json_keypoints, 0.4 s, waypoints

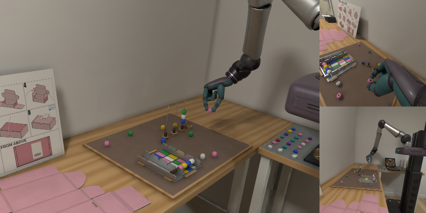R 494 -39 161, -16 34 -93, 90 43 0, 4, tips 15 31 124, 16 57 126, 6 44 64, -10 41 57, -21 41 52. Base. Camera -160 971 593, 63 -69 -35, -71 -69 9
{"arm": {"points": [513.8, -79.7, 272.3, 483.2, -44.0, 161.2, 505.1, -33.5, 161.2], "thumb": [15.3, 31.2, 124.4], "index": [15.8, 57.4, 125.7], "middle": [6.4, 43.6, 64.2], "ring": [-9.6, 40.8, 57.3], "little": [-21.5, 40.5, 51.8]}, "base": [0.0, 0.0, 0.000]}

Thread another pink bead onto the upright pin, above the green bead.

{"arm": {"points": [621.9, -77.5, 310.6, 586.5, -47.3, 199.5, 602.5, -35.2, 199.5], "thumb": [17.0, 47.0, 119.5], "index": [18.3, 42.1, 119.9], "middle": [6.3, 44.0, 63.2], "ring": [-10.2, 43.4, 55.7], "little": [-21.5, 41.5, 51.0]}, "base": [-0.1, 0.0, 0.000]}
